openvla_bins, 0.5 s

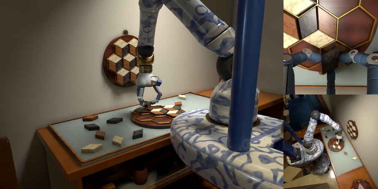R 21 46 1062, 2 97 25, -99 5 -10, 37, tips 0 -28 133, 22 13 132, -22 14 132. Base. Camera 374, -3 -97 -25

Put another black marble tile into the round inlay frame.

132 132 130 126 131 132 41 128 128 128 128 127 128 128 127 128 128 128 128
